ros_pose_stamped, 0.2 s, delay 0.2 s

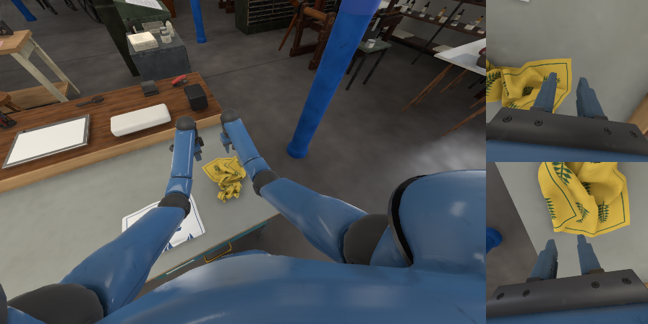R 659 -61 968, 8 2 -100, -26 97 0, 34. L 646 117 970, 9 2 -100, 96 25 9, 34. Base. Head -11 55. Camera 101 -15 1640, 56 -11 -82, -20 -98 0
right_pose: {position: {x: 0.6587, y: -0.0608, z: 0.9677}, orientation: {x: -0.130, y: 0.991, z: 0.007, w: 0.041}}
right_gripper: {position: 0.0340}
left_pose: {position: {x: 0.6459, y: 0.1174, z: 0.9705}, orientation: {x: 0.611, y: 0.790, z: 0.036, w: 0.026}}
left_gripper: {position: 0.0340}
base: {forward: 0.0000, left: 0.0000, turn_left: 0.000}
head: {pan: -0.197, tilt: 0.962}

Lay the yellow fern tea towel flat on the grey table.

right_pose: {position: {x: 0.6588, y: -0.0608, z: 0.9245}, orientation: {x: -0.130, y: 0.991, z: 0.006, w: 0.042}}
left_pose: {position: {x: 0.6468, y: 0.1177, z: 0.9260}, orientation: {x: 0.611, y: 0.790, z: 0.036, w: 0.026}}
base: {forward: 0.0000, left: -0.0001, turn_left: 0.000}
